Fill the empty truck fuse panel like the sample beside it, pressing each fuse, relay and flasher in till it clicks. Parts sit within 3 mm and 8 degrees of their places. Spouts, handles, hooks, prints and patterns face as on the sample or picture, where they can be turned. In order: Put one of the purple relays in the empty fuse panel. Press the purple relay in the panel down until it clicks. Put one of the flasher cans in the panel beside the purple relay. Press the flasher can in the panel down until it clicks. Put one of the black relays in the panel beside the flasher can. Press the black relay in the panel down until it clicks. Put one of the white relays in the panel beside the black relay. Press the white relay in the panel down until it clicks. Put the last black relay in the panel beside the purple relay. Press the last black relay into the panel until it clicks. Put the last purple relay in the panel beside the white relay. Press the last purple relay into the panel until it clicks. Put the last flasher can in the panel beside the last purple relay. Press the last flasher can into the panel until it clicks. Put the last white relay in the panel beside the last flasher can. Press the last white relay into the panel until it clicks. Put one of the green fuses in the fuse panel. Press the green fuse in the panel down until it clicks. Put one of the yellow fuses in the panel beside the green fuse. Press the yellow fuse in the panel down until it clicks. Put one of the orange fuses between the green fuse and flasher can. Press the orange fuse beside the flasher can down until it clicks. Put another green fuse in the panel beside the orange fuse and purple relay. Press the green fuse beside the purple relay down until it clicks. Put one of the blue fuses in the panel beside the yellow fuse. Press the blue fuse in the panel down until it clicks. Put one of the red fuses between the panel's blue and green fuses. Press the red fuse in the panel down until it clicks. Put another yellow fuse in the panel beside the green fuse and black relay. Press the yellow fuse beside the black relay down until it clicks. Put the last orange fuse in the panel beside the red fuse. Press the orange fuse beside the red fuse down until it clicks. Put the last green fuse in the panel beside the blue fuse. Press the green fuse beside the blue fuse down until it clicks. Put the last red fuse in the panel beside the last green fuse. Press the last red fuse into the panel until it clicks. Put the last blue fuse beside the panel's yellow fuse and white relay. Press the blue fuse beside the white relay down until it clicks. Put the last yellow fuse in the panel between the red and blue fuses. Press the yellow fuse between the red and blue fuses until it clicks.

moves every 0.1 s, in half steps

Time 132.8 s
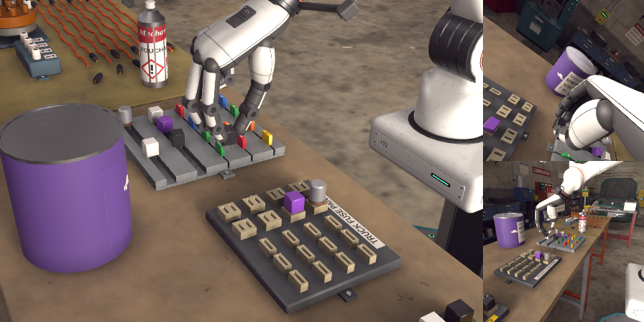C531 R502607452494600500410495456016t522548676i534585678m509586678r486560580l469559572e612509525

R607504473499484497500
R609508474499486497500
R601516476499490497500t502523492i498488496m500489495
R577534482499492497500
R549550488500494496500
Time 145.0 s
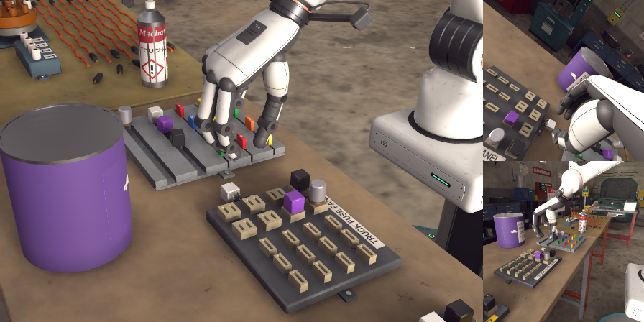C531 R504612450500600501413501450031t521540676i534593678m509593678r486557594l470556585e610509524

R456498527
R475498516
hold
hold
R502500501
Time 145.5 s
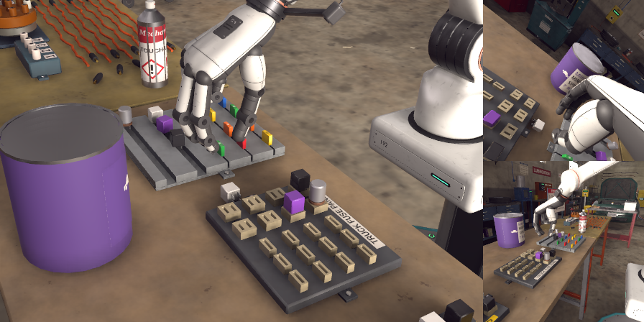C531 R497612453500600501413500451031t521540676i534593678m509593678r486557594l470556585e607509522

Rt500497501i500504501m500499499
Rt499485503i498519503m499486489
Rt500466503i497538503m499473466
Rt500458500i491542498m500471448
Rt501462496i493533494m502486446
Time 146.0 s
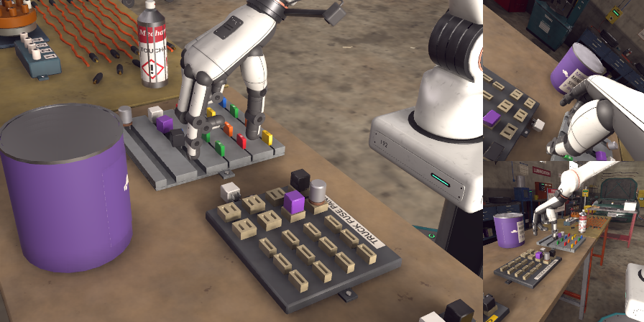C531 R497612453500600501413500451069t521507680i529631681m508564641r486557594l470556585e607509522

Rt500477496i492517495m501498466
Rm500501485
Rt500497499m500500496
hold
Rt500504501
